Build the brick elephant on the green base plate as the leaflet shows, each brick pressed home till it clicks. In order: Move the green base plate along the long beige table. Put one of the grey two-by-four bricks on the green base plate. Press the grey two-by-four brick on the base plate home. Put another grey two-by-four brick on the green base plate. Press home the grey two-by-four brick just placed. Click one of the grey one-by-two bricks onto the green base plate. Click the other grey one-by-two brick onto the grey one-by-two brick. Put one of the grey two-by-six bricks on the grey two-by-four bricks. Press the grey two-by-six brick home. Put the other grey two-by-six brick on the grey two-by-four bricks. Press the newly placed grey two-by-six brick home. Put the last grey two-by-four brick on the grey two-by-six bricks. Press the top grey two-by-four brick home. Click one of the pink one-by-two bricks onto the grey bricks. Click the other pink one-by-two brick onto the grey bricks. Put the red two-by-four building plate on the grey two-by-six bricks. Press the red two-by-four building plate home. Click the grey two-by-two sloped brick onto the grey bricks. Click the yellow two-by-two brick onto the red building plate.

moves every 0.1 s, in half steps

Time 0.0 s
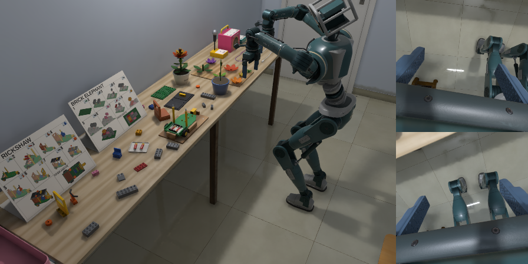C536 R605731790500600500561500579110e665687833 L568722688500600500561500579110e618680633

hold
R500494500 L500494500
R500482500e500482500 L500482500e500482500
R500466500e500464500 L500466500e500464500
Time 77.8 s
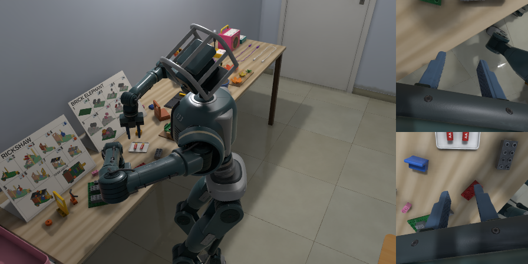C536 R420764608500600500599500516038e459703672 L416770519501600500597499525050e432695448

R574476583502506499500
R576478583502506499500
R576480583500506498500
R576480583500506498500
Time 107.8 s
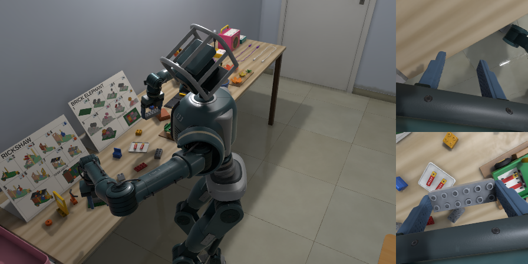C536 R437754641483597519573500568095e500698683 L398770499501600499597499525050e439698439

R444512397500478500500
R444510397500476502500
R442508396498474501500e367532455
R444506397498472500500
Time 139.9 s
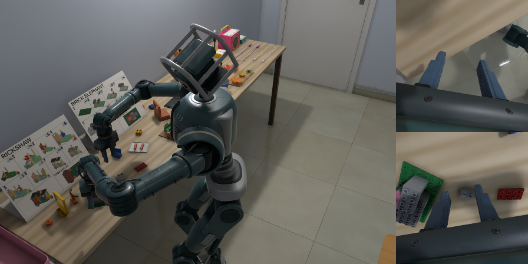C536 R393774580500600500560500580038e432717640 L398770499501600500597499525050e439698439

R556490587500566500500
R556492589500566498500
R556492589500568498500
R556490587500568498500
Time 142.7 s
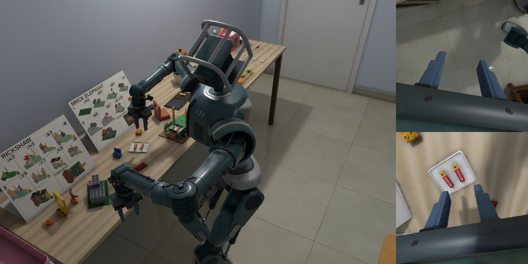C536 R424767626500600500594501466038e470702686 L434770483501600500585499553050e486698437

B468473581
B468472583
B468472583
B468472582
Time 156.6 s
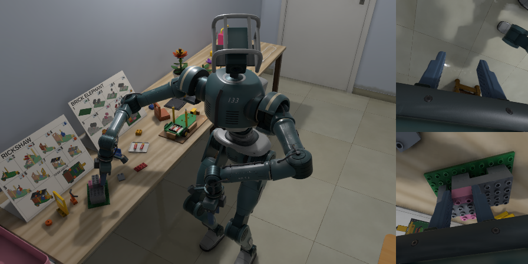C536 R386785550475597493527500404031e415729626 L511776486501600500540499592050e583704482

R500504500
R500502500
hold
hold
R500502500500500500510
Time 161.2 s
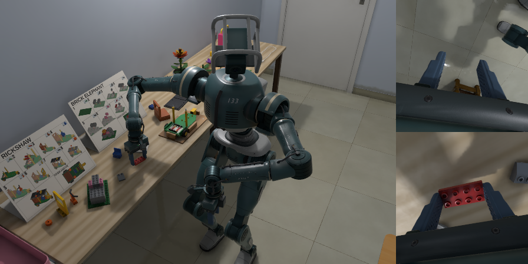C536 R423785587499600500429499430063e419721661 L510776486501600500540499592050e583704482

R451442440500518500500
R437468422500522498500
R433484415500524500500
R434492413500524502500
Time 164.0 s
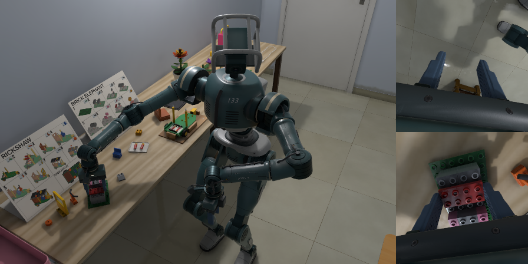C536 R382787536499600500404499474063e421728600 L511776486501600500540499592050e583704482

R500514500
hold
hold
R502512500
R502508500
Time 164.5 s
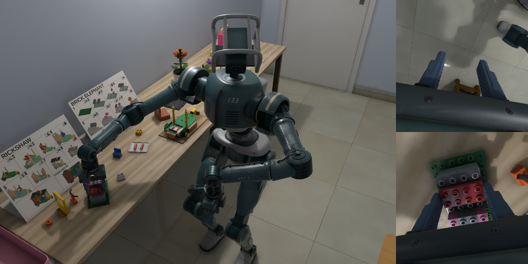C536 R382787536499600500404499474063e421728600 L511776486501600500540499592050e583704482

hold
hold
R500500500
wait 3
R500502500500500500510
R500502500500500500507
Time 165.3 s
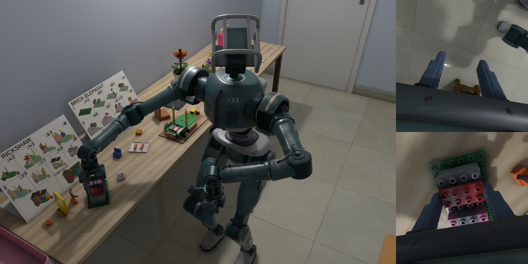C536 R382787536499600500404499473063e421728600 L510776486501600500540499592050e583704482

hold
hold
R500496500
R500486500
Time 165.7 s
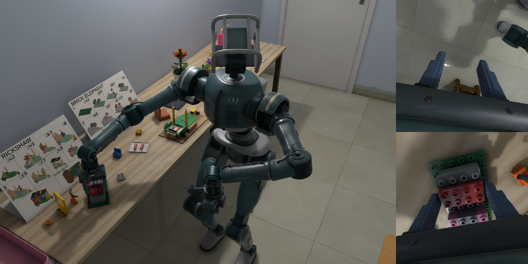C536 R382787536499600500404499473070e421728600 L510776486501600500540499592050e583704482

R500478500
R500476500
R500480500
R498490501
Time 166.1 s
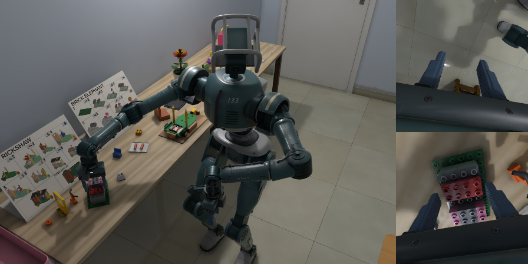C536 R382782536499600500404499474070e420727601 L510776486501600501540499592050e583704482

hold
hold
R500500500500500500474
hold
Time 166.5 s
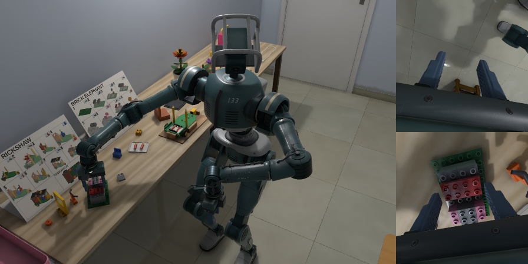C536 R381782536499600500404499474062e420727601 L510776486501600501540499592050e583704482

hold
hold
hold
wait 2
R500506500
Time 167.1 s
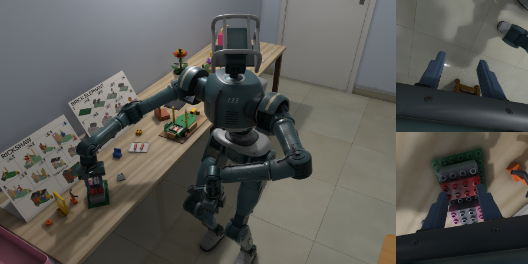C536 R381782536499600500404499474044e420727601 L510776486501600501540499592050e583704482

R500512500
R500512500
hold
hold
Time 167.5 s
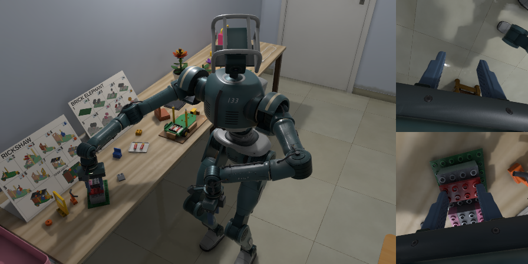C536 R381784536499600500404499473044e420727601 L510776486501600500540499592050e583704482

hold
R500502500
R500508500
R500512500
R500518500
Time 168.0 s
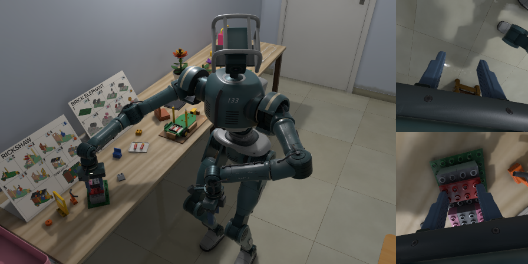C536 R381784536499600500404499474044e420727601 L511776486501600500540499592050e583704482

R500524500
R500530500
R500534500
R500538500
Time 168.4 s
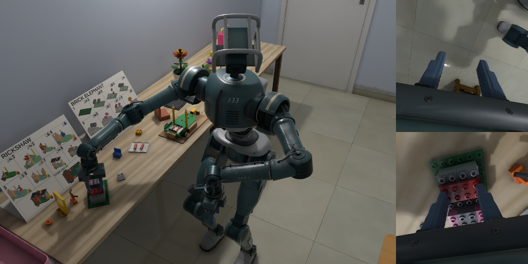C536 R381785536499600500404499474044e421728600 L511776486501600500540499592050e583704482

R500542500
R500544500
R500548500
R500550500
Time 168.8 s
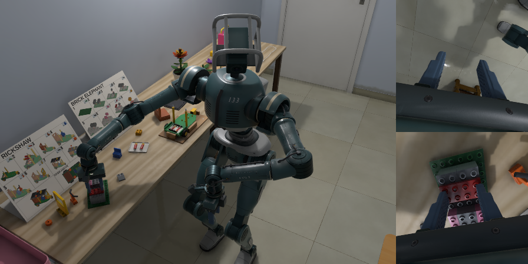C536 R381785536499600499404499474044e421727599 L511776487501600500540500592050e583704482

hold
hold
R498508500
R500508500
hold
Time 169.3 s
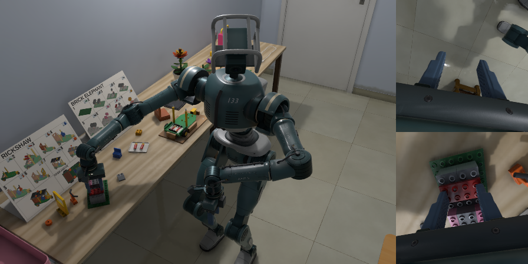C536 R381785536499600500404499474043e421727600 L510776486501600501540499592050e583704482

R503504503
R501484502
R504462507500498500500
R521456532500494500500
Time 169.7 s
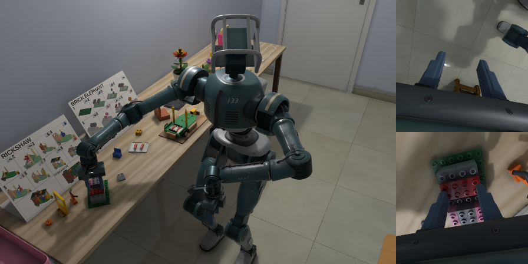C536 R381783536499600500404499473044e419727602 L510776486501600501540499592050e583704482

R541468564500488500500
R552482588500484500500
R557488593500482498510
R559502594502482499500
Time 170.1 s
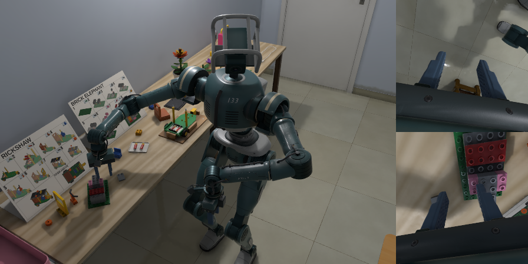C536 R392777552499600500407499463049e415728624 L510776486501600501540499592050e583704482

R556520589502484499500
R545548574500486498500
R532570552500490498500
R520570528
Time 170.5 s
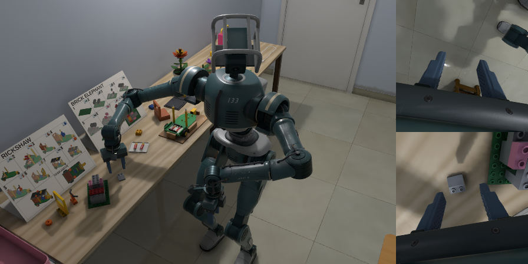C536 R401785568499600500411499454054e415730641 L510776486501600501540499592050e583704482

R508554510
R501530502
R500512500
hold
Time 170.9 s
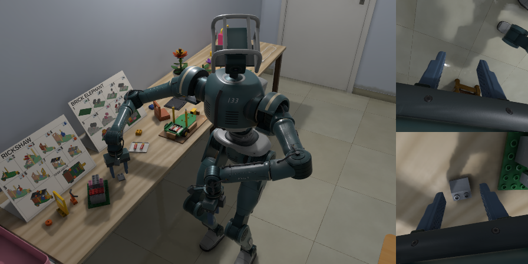C536 R402792569499600501411500454054e416732642 L510776486501600501540499592050e583704482

hold
R501514504498498500500
R500526506
R500530506
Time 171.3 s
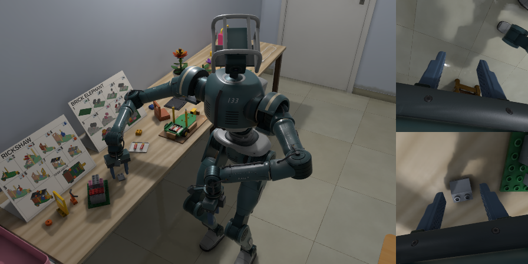C536 R402795570500600500412500453054e417733643 L510776486501600500540499592050e583704482

R500524502500498500460
R500514500500498500460
R500504500500500500460
R500500500500500500460
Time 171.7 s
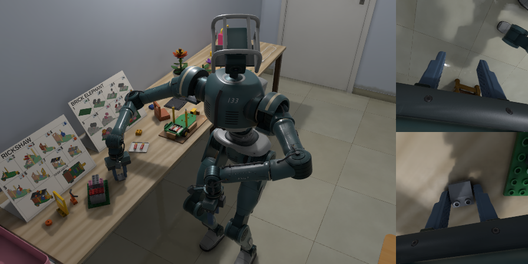C536 R402798570500600500412500452036e417734643 L510776486501600501540499592050e583704482

hold
hold
R500496498
R500476498
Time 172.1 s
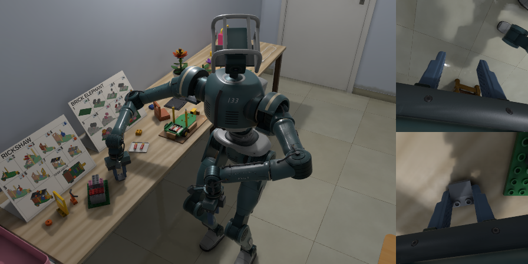C536 R402798570500600500412500452031e417734642 L510776486501600500540499592050e583704482

R498452500500498500500
R494436499500482500500
R489434495500462500500
R484448490500446500500
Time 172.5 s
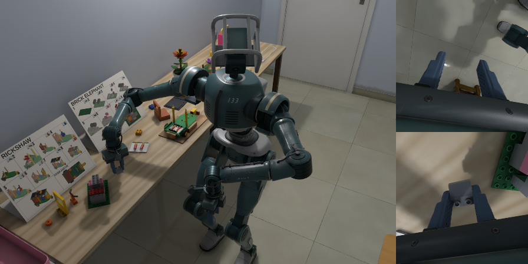C536 R401786569500600500419500441031e416730643 L510776486501600500540499592050e583704482

R480464489500438500500
R479478486500434500500
R478482488500432500500
R480486489500432500500
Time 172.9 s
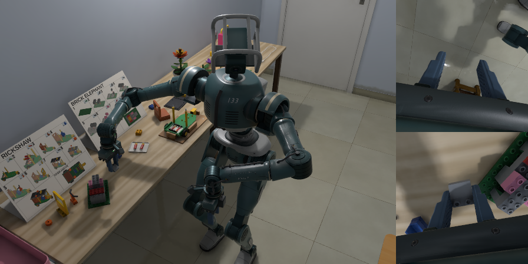C536 R396780566500600500460500409031e415727639 L510776486501600500540499592050e583704482

R481486487500432502500
R479488486500432502500
R478486488500432500500
R480488489500432500500
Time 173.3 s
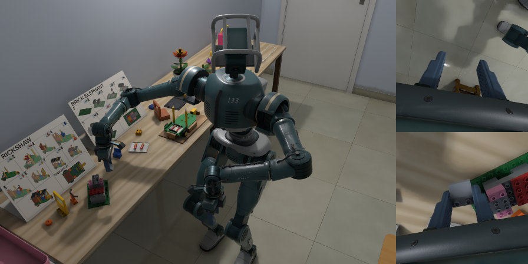C536 R392777564500600500507500400031e414726636 L510776486501600500540499592050e583704482

R480490489500432502500
R478490488500432502500
R478490488500432500500
R479490486500432500500
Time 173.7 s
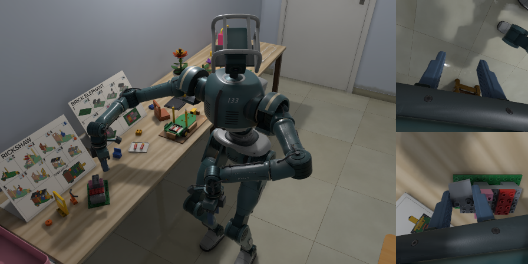C536 R388775561500600500553500415031e413724632 L510776486501600500540499592050e583704482

R479492486500432502500
R478492488500432502500
R481494487500430500500
R481494487500432500500
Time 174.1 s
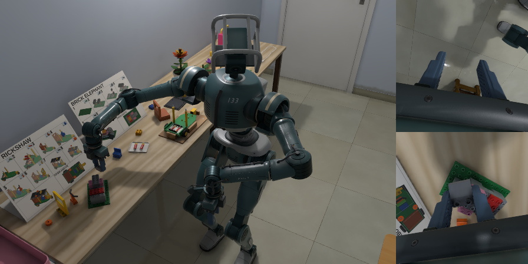C536 R383774559500600500587500451031e413723628 L510776486501600500540499592050e583704482

R478496488500432500500
R478498488500432502500
R480502489500432502500
R481506487500434500500
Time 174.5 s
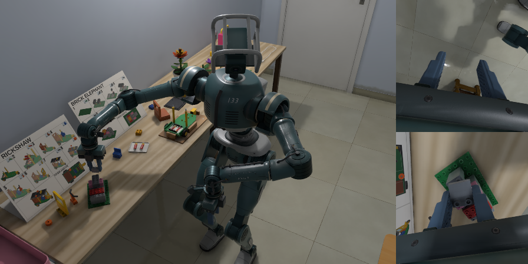C536 R379774556500600500600500497031e413722624 L510776486501600500540499592050e583704482

R482512489500438500500
R485522492500454500500
R493530496500472500500
R496522499
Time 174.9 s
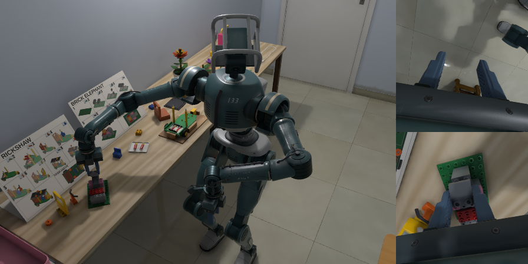C536 R376778555500600500597500526031e413722620 L510776486501600500540499592050e583704482

hold
hold
hold
R504504501500498500500
R506506501
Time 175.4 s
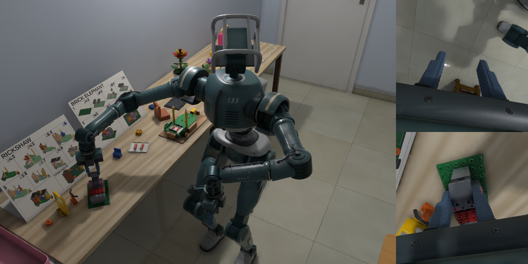C536 R377779555500600500596500527031e414723620 L510776486501600501540499592050e583704482

R506508501
R502510500
R500512500
R500514500
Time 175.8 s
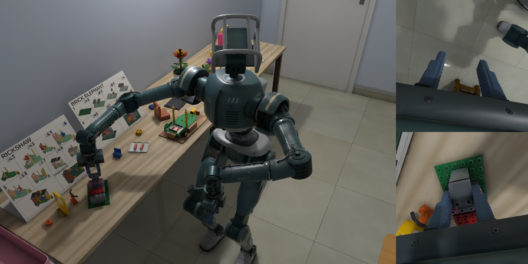C536 R377781555500600500596500527031e414724620 L510776486501600501540499592050e583704482

R500518500
R500522500
R500522500
hold
R500510500
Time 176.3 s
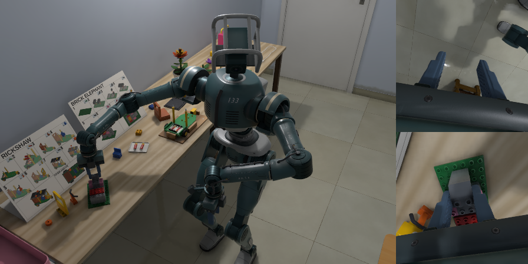C536 R377782555500600500596500527031e414724620 L511776486501600500540499592050e583704482

R500504500
hold
hold
R500500500
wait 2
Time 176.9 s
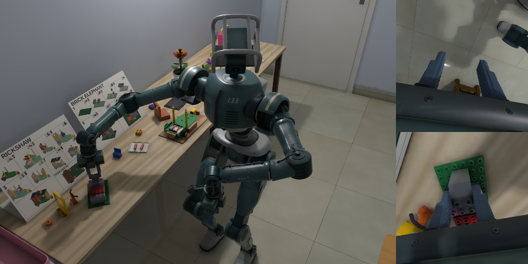C536 R377782555500600500596500527031e414724620 L510776486501600501540499592050e583704482

hold
R500500500500500500510
R500500500500500500507
hold
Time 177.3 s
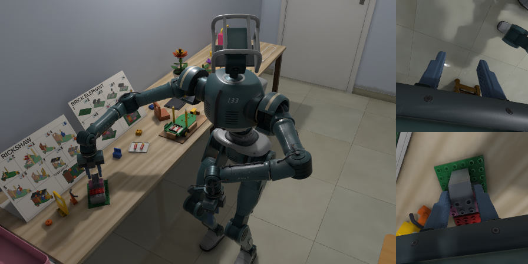C536 R377782555500600500596500527038e414724620 L510776486501600500540499592050e583704482

R500480500
R501458502
R508446525498492500500
R518452558500482500500
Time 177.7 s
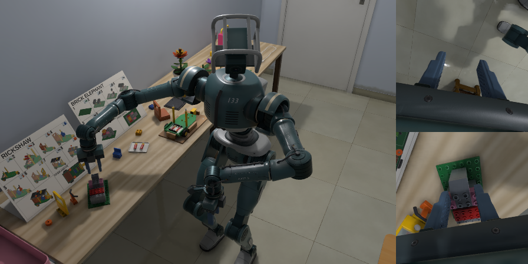C536 R378774558500600499595500530038e413722623 L510776486501600501540499592050e583704482

R525472587500472500500
R532494599500468500516
R535510606500466498500
R534514608500466498500
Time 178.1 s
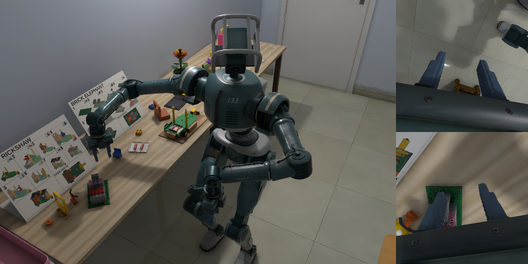C536 R385773579500600499586500551054e413719645 L510776486501600501540499592050e583704482

R534516608500466500500
R536516608500466500500
R536516608502466499500
R534516608502466499500
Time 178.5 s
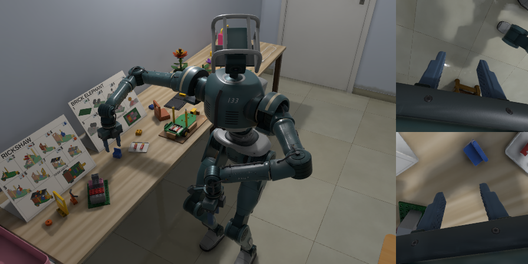C536 R392776601500600500571500570054e420712667 L510776486501600501540499592050e583704482

R535514606500466500500
R535514606500466500500
R535514606500466498500
R535516606500466498500e563442560
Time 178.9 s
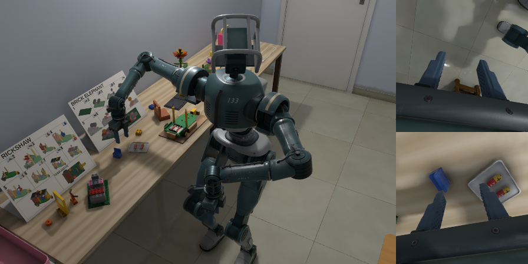C536 R400779623500600500552500586054e432699683 L510776486501600501540499592050e583704482

R534516608500466500500e567446552
R535514606500466500500
R535516606502468499500
R534518602502468499500
